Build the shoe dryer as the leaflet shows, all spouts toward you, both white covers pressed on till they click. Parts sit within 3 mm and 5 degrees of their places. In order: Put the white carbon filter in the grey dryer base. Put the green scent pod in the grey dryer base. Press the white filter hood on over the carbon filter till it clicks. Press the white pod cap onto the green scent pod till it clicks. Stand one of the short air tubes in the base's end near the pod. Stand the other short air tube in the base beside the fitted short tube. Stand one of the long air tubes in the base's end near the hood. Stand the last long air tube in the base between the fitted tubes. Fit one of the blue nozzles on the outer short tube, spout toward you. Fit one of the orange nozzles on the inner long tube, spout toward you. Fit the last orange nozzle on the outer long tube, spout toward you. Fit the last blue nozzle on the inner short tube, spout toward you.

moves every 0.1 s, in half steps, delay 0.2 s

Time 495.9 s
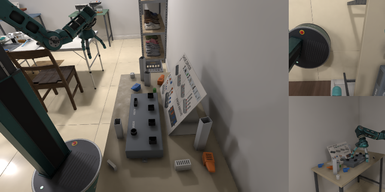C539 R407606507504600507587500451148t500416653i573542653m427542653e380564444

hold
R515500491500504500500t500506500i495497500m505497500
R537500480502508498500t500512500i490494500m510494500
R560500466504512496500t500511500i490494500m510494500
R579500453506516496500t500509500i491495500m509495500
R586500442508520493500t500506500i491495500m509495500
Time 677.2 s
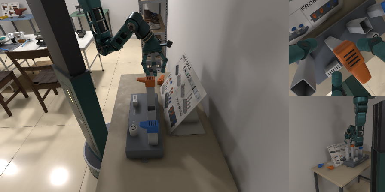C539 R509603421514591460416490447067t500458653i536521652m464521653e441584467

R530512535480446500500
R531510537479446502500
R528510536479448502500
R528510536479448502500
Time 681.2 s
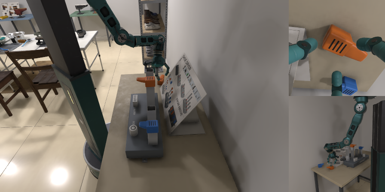C539 R520656498514599504536491593067t500458653i536521652m464521653e460578488

R504526500501498502500
R503530501
R503530501t500504500i498499500m503498500
R501528502t500506500i496498500m505497500
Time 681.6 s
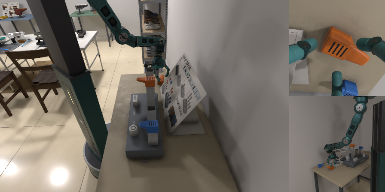C539 R521661498513599505535491593067t500458653i536521652m464521653e463577489

R500524500t500506500
R500516500t500506500i496498500m505497500
R500510500t500506500i496498500m505497500
R500506500t500506500i496498500m505497500
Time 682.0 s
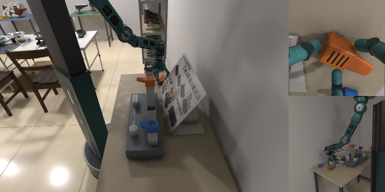C539 R521666498513599505535491593056t500465653i533519652m469518653e466575491

R500502500t500506500i496498500m505497500
Rt500506500i496498500m505497500
Rt500506500i496498500m505497500
Rt500503499i497498499m504498499
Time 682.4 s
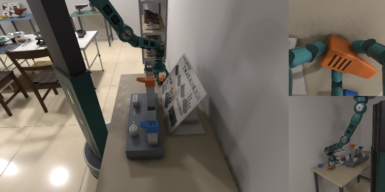C539 R521667498513599505535491593044t500472653i529517653m474515653e466575491

Rt500506497i491495497m509495496
R500496500t500509495i486492494m514492493
R500478500502506495500t500510495i485492494m515492493
R500460500505514491500t500509496
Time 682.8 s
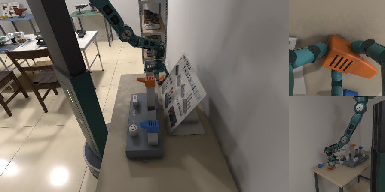C539 R521666498513599505535491593040t500475652i528516652m476514652e466575491

R497454499511524489500m514493494
R497454499515534485500m514493494
R497456499517540484500m514493494
R499456498520542485500
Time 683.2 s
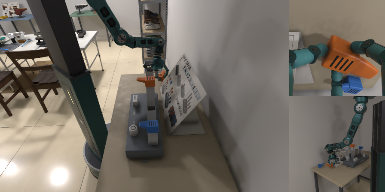C539 R521657498523597509550480585040t500475651i528516652m476514652e457580486

R500458500522542486500
R499460498521542489500
R498462496522542491500
R500462496523542492500t500508497m514493494
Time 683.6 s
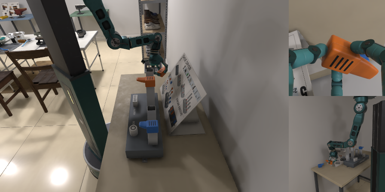C539 R521647498537592514570463560040t500475651i528516652m476514652e449583482

R499464494521542493500i485492494m514493494
R499468492519542494500i485492494m514494494
R499470492520544496500i485493494m514494494
R498470490518544497500i485493494m514494494
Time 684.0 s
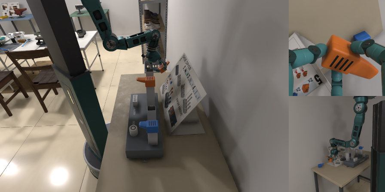C539 R521639497547587514583451528040t500475651i527516652m476514652e445584479

R497470488515546496500i485493494m515494494
R497470488514546496500i485493494m515494494
R496472486514546498500i485493494m515494494
R498470486514546496500i485493494m515494494
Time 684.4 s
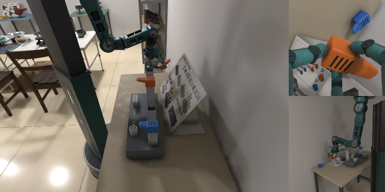C539 R521632494553584508585447492039t500475651i527516652m476514652e441584478

R499466487512546497500i485493494m515494494
R497464488512548497500i485493494m515494494
R498460490512548497500i485493494m515494494
R500456489512546497500i485493494m515494494
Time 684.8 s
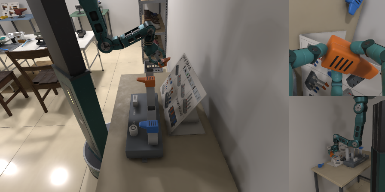C539 R521625491556583496574448457039t500475651i527516652m476514652e439585477

R498458486514546496500i485493494m515494494
R496462480515546496500i485493494m515494494
R493466475516546497500i485493494m515495494
R492472471516542497500i485493494m515495494
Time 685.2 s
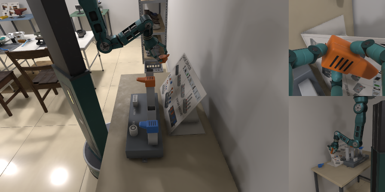C539 R520616488554583485553453429039t500475651i527516652m476514652e438585477

R494486481510524498500i485493494m515495494
R498496494504508498500i485493494m515495494
Ri485493494m515495494
Ri485494494m516495494
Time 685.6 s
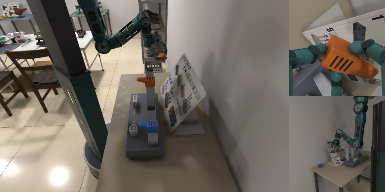C539 R519612484552584481536459417039t500475651i527516652m476514652e436585476

Ri485494494m516495494
Ri485494494m516495494
R499494492504510498500i485494494m516495494
R494484476513528499500t500508498i484494495m516495494
R490476467521540498500i484494495m516495494
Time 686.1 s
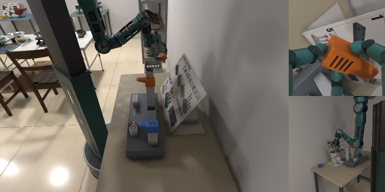C539 R519612484552583481536459416039t500475651i527516652m476514652e436585476

R490472465523542497500i484494494m516495494
R488472468524542496500i484494494m516495494
R489472470525542498500i484494494m516495494
R489472470526540500500i484494494m516495494
